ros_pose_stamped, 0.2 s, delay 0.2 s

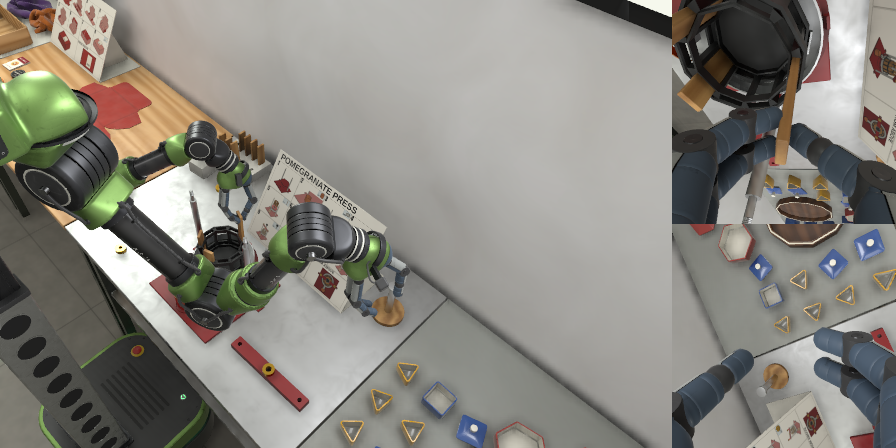R 354 -713 477, 14 -36 -92, -88 38 -28, 42, tips 0 -30 145, 12 29 147, -12 29 146. L 440 -202 247, -22 -30 -93, 92 -37 -10, 2, tips 0 10 144, 12 -9 147, -12 -9 146. Base. Camera -144 -953 1291, 53 39 -75, 65 -76 6
right_pose: {position: {x: 0.3540, y: -0.7132, z: 0.4772}, orientation: {x: 0.524, y: -0.829, z: 0.193, w: 0.036}}
right_gripper: {position: 0.0420}
right_thumb: {thumb_x: 0.0000, thumb_y: -0.0303, thumb_z: 0.1453}
right_index: {index_x: 0.0115, index_y: 0.0290, index_z: 0.1467}
right_middle: {middle_x: -0.0115, middle_y: 0.0285, middle_z: 0.1464}
left_pose: {position: {x: 0.4399, y: -0.2021, z: 0.2468}, orientation: {x: 0.808, y: 0.558, z: -0.180, w: 0.063}}
left_gripper: {position: 0.0025}
left_thumb: {thumb_x: 0.0000, thumb_y: 0.0104, thumb_z: 0.1445}
left_index: {index_x: 0.0115, index_y: -0.0090, index_z: 0.1465}
left_middle: {middle_x: -0.0115, middle_y: -0.0095, middle_z: 0.1462}
base: {forward: 0.0000, left: 0.0000, turn_left: 0.000}

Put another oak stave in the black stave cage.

right_pose: {position: {x: 0.3541, y: -0.7131, z: 0.4772}, orientation: {x: 0.524, y: -0.829, z: 0.193, w: 0.036}}
right_gripper: {position: 0.0422}
right_thumb: {thumb_x: 0.0000, thumb_y: -0.0306, thumb_z: 0.1453}
right_index: {index_x: 0.0115, index_y: 0.0286, index_z: 0.1465}
right_middle: {middle_x: -0.0115, middle_y: 0.0289, middle_z: 0.1465}
left_pose: {position: {x: 0.4401, y: -0.2026, z: 0.2163}, orientation: {x: 0.807, y: 0.558, z: -0.180, w: 0.063}}
left_gripper: {position: 0.0000}
left_thumb: {thumb_x: 0.0000, thumb_y: -0.0036, thumb_z: 0.1384}
left_index: {index_x: 0.0115, index_y: 0.0039, index_z: 0.1406}
left_middle: {middle_x: -0.0115, middle_y: 0.0019, middle_z: 0.1416}
base: {forward: -0.0001, left: 0.0000, turn_left: 0.000}
